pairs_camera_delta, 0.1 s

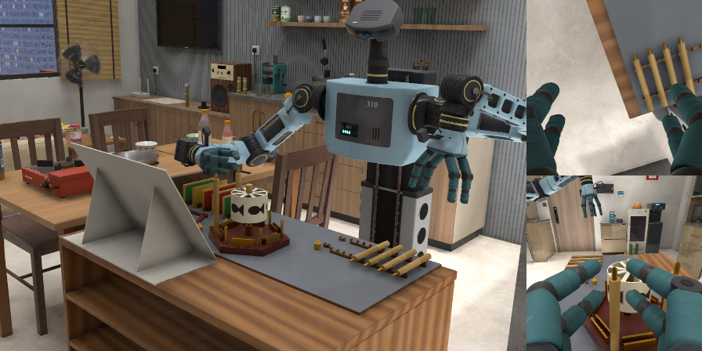R -94 -30 1662, 66 21 -72, -75 15 -64, 24, tips 19 -20 131, 19 20 131, -19 20 131, -19 -20 131. L 382 30 1288, -17 97 18, -44 -24 87, 107, tips 19 61 131, 19 -61 131, -19 -61 131, -19 61 131. Base. Camera 590, 2 -97 -25

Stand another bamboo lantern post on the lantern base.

R: position x=+6 y=-2 z=-6 rotation rx=-1.1 ry=-1.7 rz=+0.7 grip=+1 thumb thumb_x=+0 thumb_y=+0 thumb_z=+0 index index_x=+0 index_y=+0 index_z=+0 middle middle_x=+0 middle_y=+0 middle_z=+0 ring ring_x=+0 ring_y=+1 ring_z=+0 | L: rotation rx=+0.0 ry=+0.0 rz=+0.0 grip=-1 thumb thumb_x=+0 thumb_y=+1 thumb_z=+0 index index_x=+0 index_y=+0 index_z=+0 middle middle_x=+0 middle_y=+0 middle_z=+0 ring ring_x=+0 ring_y=+1 ring_z=+0 | base forward=+0 left=+0 turn_left=+0.0
